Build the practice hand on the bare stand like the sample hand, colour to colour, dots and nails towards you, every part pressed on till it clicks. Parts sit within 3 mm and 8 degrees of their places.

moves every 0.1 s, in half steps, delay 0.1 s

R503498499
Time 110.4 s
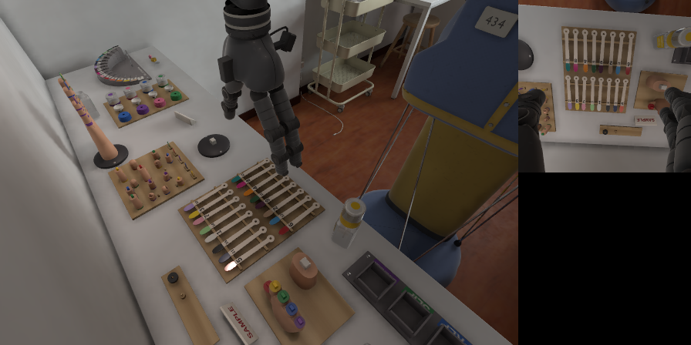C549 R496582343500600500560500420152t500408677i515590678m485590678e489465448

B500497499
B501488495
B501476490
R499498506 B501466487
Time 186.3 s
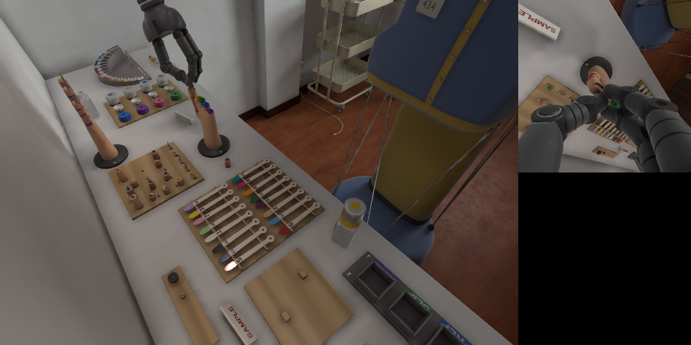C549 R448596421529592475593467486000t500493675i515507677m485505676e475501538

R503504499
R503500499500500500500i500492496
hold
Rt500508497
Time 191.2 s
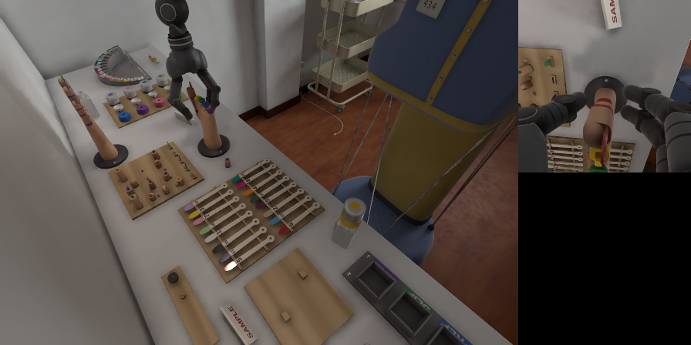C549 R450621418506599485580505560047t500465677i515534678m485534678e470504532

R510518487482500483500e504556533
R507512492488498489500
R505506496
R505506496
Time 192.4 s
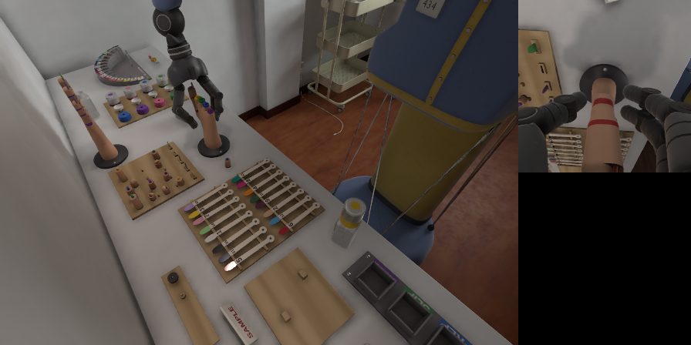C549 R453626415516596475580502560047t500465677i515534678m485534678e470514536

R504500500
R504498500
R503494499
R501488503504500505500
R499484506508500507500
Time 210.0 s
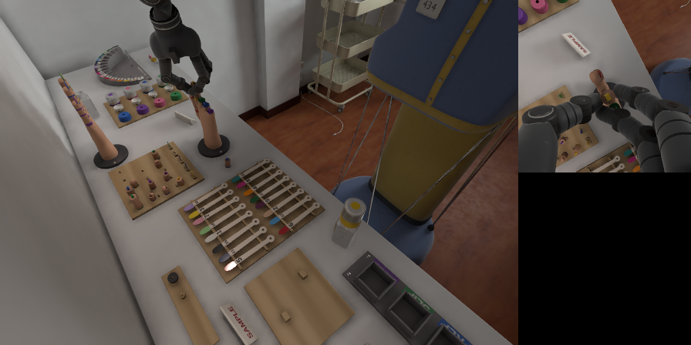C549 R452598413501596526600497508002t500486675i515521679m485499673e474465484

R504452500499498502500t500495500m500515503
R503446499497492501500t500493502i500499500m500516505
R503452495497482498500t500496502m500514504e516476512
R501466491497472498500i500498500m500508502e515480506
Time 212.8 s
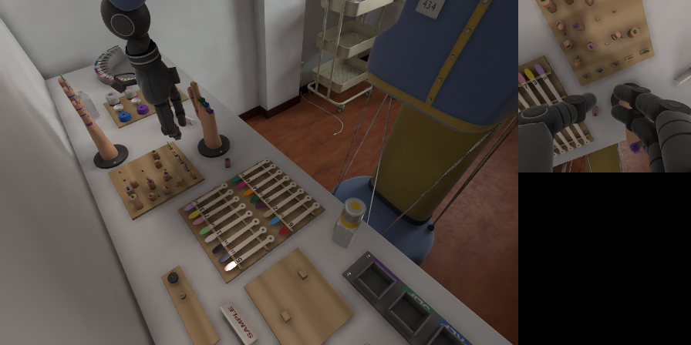C549 R444608381502600509477491597020t500478676i515521678m485520678e467478472

R497530473503464495500
R496532475502464497500e483542465
R496534475503462495500e483546462
R495536476503462495500
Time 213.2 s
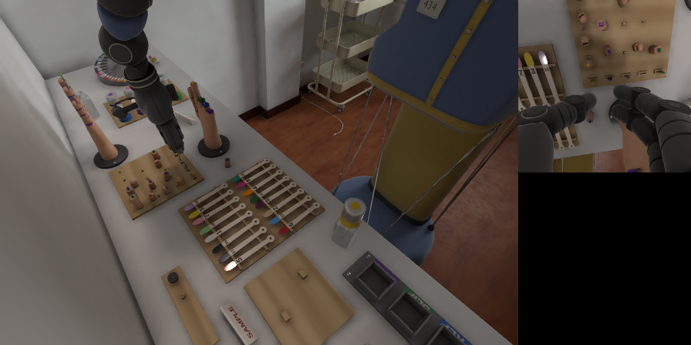C549 R443616375503599512451491586020t500478676i515521678m485520678e465482462

R498534476504464498500
R499536478505464499500
R500538479505464499500
R498538483504464498500e496532456
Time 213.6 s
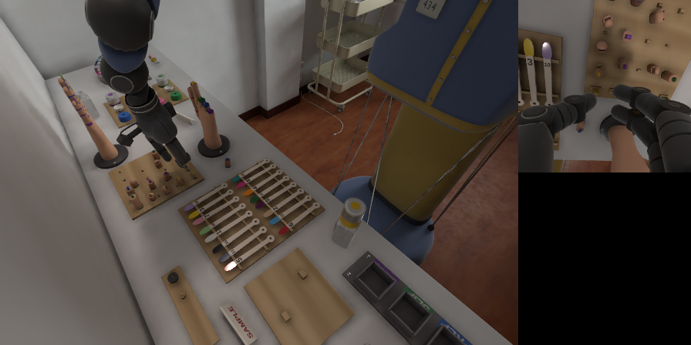C549 R441624371502598517428489569020t500478676i515521678m485520678e464487451

R500534488504468498500e488544472
R501530494504474498500e490538478
R502516497503486499500
R504502498
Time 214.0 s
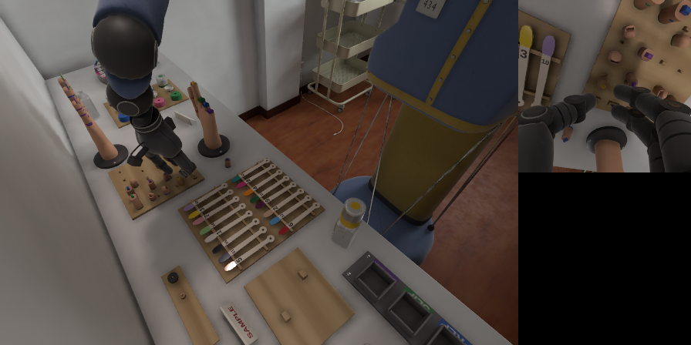C549 R441632369500598520415489551020t500478676i515521678m485520678e463493444

R503494499499500502500
hold
R502498501
R503508499500504500500
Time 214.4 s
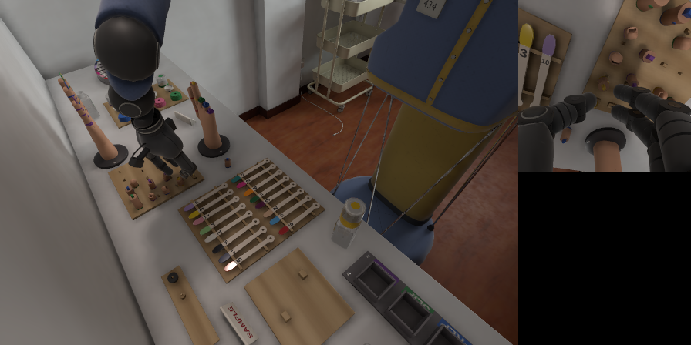C549 R441632368499598520414489550020t500478676i515521678m485520678e463493444

R503516499502506501500
R503524499502504501500
R503528499
R502522501
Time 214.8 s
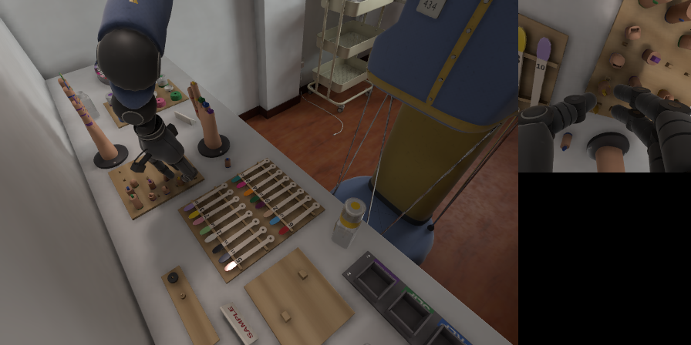C549 R441637368500598521416489553020t500478676i515521678m485520678e463496442

R501512498
hold
R503498499
Rt500503500i500496500m500496500
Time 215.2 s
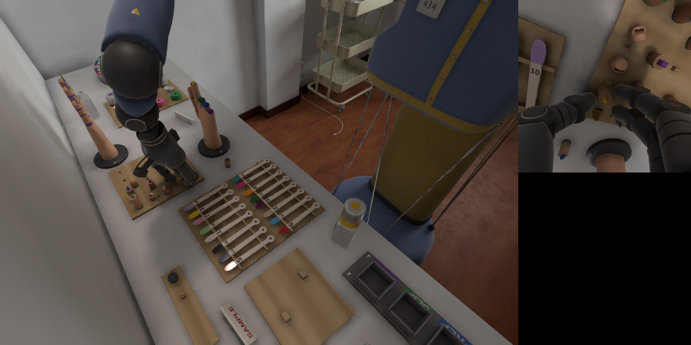C549 R441639368500598521416488553020t500478676i515521678m485520678e462498441

Rt500504500i500495500m500495500
Ri500495500
R503498499t500504500i500495500m500495500
Rt500504500i500495500m500495500
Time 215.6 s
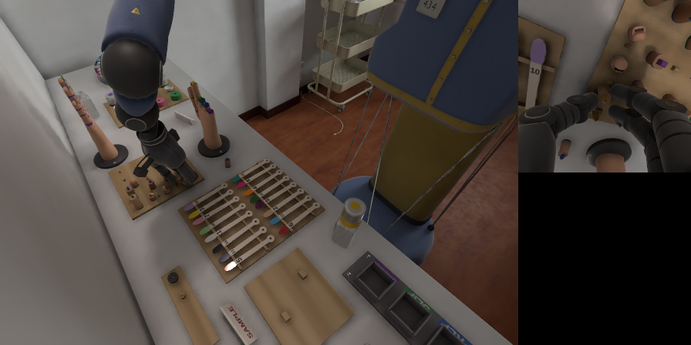C549 R441639368500598521416488553012t500481676i515516678m485516678e462498442

Rt500499500i500500499m500495500
Ri500500499m500495500
Rm500495500
Rt500507498i500495498m500496498
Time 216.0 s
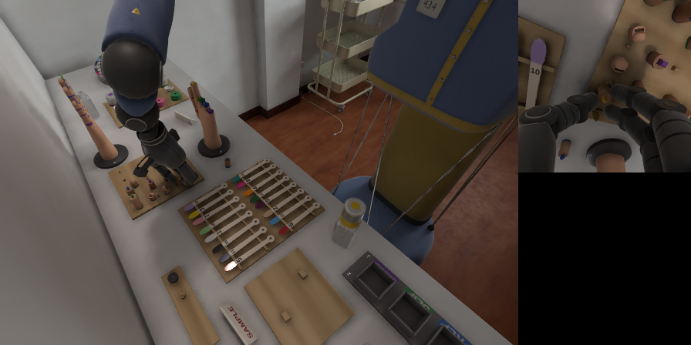C549 R441640368500598521416488553009t500481676i515516678m485510678e462498442

Rt500520492i500484494m500488494
Rt500530484i500475489m500480488
Rt500530483i500471486m500481489
Rt500527485i500469485
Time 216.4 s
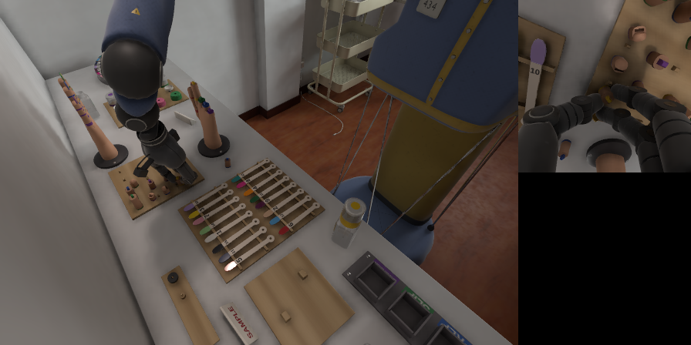C549 R441640368500598521416488553000t500488674i515517678m485498672e462498442

Ri500468485m500488494
R502494501t500526486
R502486501500502500500
R503472499499504502500
R503456502499514502500
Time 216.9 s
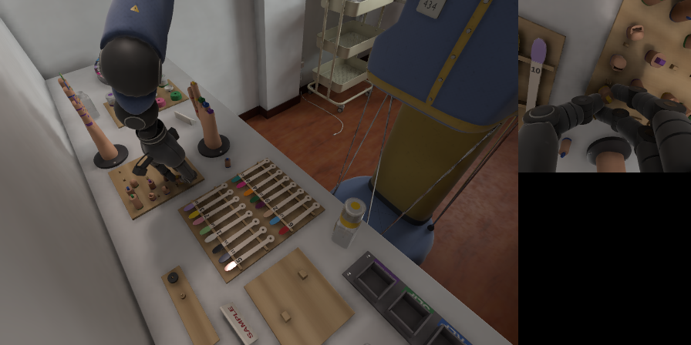C549 R441638368500598521416489554000t500488674i515517678m485497672e462498442

R503442506500524500500
R506440510502530501500
R505442515502536501500i500467484m500488493
R505444519502538501500
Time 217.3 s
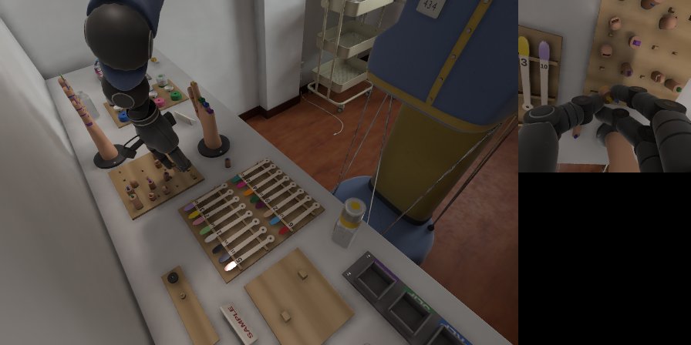C549 R441626370503598520428488569000t500488674i515517678m485497672e463493447

R507448520502536501500
R508452523502536501500
R508454523502538501500e509472521
R508456523503538502500e514460515
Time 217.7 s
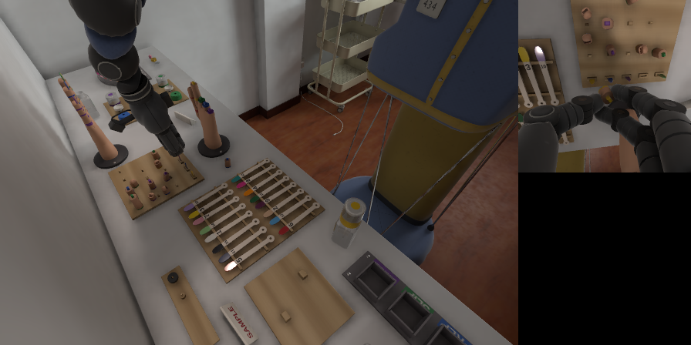C549 R442616375508598519451487586000t500488674i515517678m485497672e463489455

R509458524503538502500e509474521
R509462528502538501500e501492535
R506464529502536501500e501494535
R507464527503536499500e508478526
